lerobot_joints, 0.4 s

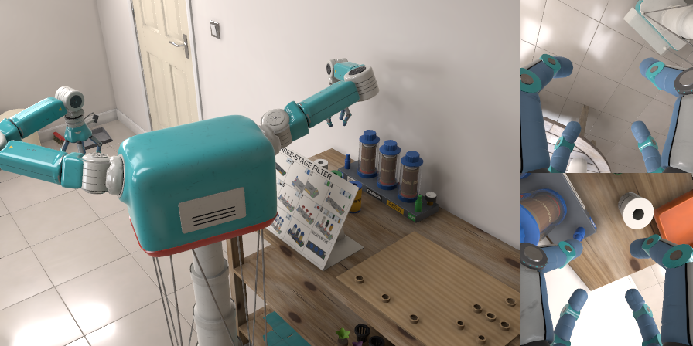R joints 109 109 -123 88 -72 78 142, 335 -643 280, 0 1 -100, 87 49 1, 60, tips 0 -37 123, 36 0 123, 0 36 123, -36 0 123. L joints 76 79 -53 125 -73 98 -31, 355 295 346, 0 0 -100, -9 -100 0, 80, tips 0 46 123, 47 0 123, 0 -47 123, -46 0 123. Torso joints 581. Base. Camera -1408 339 1259, 80 -30 -52, -38 -92 -5
{"right_j1.pos": 109.1, "right_j2.pos": 109.3, "right_j3.pos": -122.9, "right_j4.pos": 87.7, "right_j5.pos": -72.2, "right_j6.pos": 77.6, "right_j7.pos": 142.1, "right_grip.pos": 47, "right_thumb_x.pos": 0.0, "right_thumb_y.pos": -36.7, "right_thumb_z.pos": 123.2, "right_index_x.pos": 36.2, "right_index_y.pos": 0.0, "right_index_z.pos": 123.0, "right_middle_x.pos": 0.0, "right_middle_y.pos": 36.2, "right_middle_z.pos": 123.0, "right_ring_x.pos": -36.2, "right_ring_y.pos": 0.0, "right_ring_z.pos": 123.0, "left_j1.pos": 76.1, "left_j2.pos": 79.4, "left_j3.pos": -52.9, "left_j4.pos": 124.6, "left_j5.pos": -73.3, "left_j6.pos": 98.3, "left_j7.pos": -30.8, "left_grip.pos": 63, "left_thumb_x.pos": 0.0, "left_thumb_y.pos": 46.3, "left_thumb_z.pos": 122.9, "left_index_x.pos": 46.6, "left_index_y.pos": 0.0, "left_index_z.pos": 123.0, "left_middle_x.pos": 0.0, "left_middle_y.pos": -46.8, "left_middle_z.pos": 122.8, "left_ring_x.pos": -46.0, "left_ring_y.pos": 0.0, "left_ring_z.pos": 122.7, "t1.pos": 581.0, "forward.pos": 0.0, "left.pos": 0.0, "turn_left.pos": 0.0}

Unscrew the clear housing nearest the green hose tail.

{"right_j1.pos": 105.6, "right_j2.pos": 117.6, "right_j3.pos": -121.8, "right_j4.pos": 81.3, "right_j5.pos": -73.4, "right_j6.pos": 79.2, "right_j7.pos": 144.1, "right_grip.pos": 48, "right_thumb_x.pos": 0.0, "right_thumb_y.pos": -36.7, "right_thumb_z.pos": 123.1, "right_index_x.pos": 36.8, "right_index_y.pos": 0.0, "right_index_z.pos": 123.0, "right_middle_x.pos": 0.0, "right_middle_y.pos": 36.8, "right_middle_z.pos": 123.0, "right_ring_x.pos": -36.8, "right_ring_y.pos": 0.0, "right_ring_z.pos": 123.0, "left_j1.pos": 76.1, "left_j2.pos": 79.4, "left_j3.pos": -53.0, "left_j4.pos": 124.6, "left_j5.pos": -73.3, "left_j6.pos": 98.3, "left_j7.pos": -30.8, "left_grip.pos": 63, "left_thumb_x.pos": 0.0, "left_thumb_y.pos": 45.7, "left_thumb_z.pos": 122.9, "left_index_x.pos": 47.0, "left_index_y.pos": 0.0, "left_index_z.pos": 123.0, "left_middle_x.pos": 0.0, "left_middle_y.pos": -47.1, "left_middle_z.pos": 122.8, "left_ring_x.pos": -45.6, "left_ring_y.pos": 0.0, "left_ring_z.pos": 122.7, "t1.pos": 581.0, "forward.pos": 0.0, "left.pos": 0.0, "turn_left.pos": 0.0}
